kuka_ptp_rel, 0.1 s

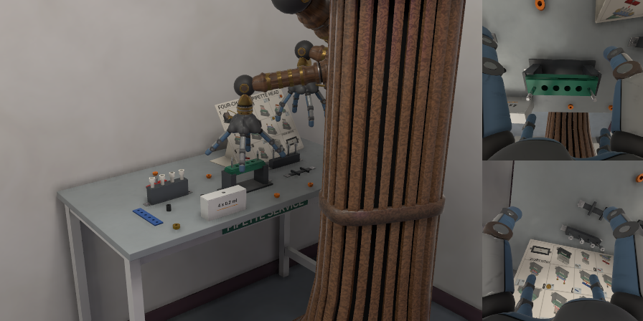R joints 22 44 -73 86 42 -99 -37, 665 -11 202, 0 0 -100, 0 100 0, 195, tips 0 -110 179, 109 0 179, 0 109 179, -109 0 179. L joints -63 59 128 121 -43 -80 87, 425 302 127, 0 0 -100, 94 -34 0, 195, tips 0 110 179, 145 0 158, 0 -109 179, -145 0 158. Torso joints 589. Base. Camera -1631 800 909, 91 -21 -35, -23 -97 -1

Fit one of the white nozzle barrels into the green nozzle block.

L: PTP_REL {A1 0.26, A2 0.17, A3 -0.49, A4 0.59, A5 -0.36, A6 -0.59, A7 -0.35}
L: GRIP(183.3)
L: SET_thumb({thumb_x 0.0, thumb_y -5.0, thumb_z -0.1})
L: SET_middle({middle_x 0.0, middle_y 5.1, middle_z 0.0})
